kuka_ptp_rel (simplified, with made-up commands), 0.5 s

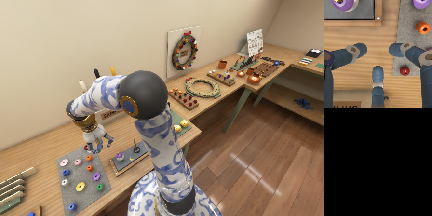R joints 3 16 27 111 -9 55 -31, 439 144 119, 0 0 -100, 50 87 0, 37, tips 0 -26 146, 22 13 146, -23 13 146. Torso joints 433. Base. Camera 6 101 682, 58 -43 -69, -60 -80 0

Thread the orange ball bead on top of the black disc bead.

PTP_REL {A1 -9.36, A2 14.66, A3 0.76, A4 -13.40, A5 -8.14, A6 0.95, A7 12.13}
GRIP(37.7)
